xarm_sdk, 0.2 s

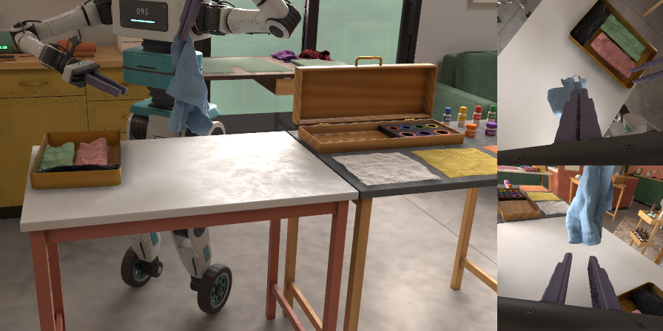R 386 87 206, -16 93 -34, 99 17 0, 27. L 380 320 397, 23 -23 -94, -3 -97 23, 2. Base. Camera 1747 1252 618, -83 -43 -35, -47 88 3
right.set_servo_cartesian([385.7, 86.7, 205.7, -179.5, -70.1, 99.2])
right.set_gripper_position(178)
left.set_servo_cartesian([379.8, 319.7, 396.8, 166.1, -13.3, 1.4])
left.set_gripper_position(13)
base.move(0.0, 0.0, 0.0)

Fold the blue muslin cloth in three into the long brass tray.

left.set_servo_cartesian([379.1, 318.6, 396.8, 167.4, -14.3, -3.0])
left.set_gripper_position(7)
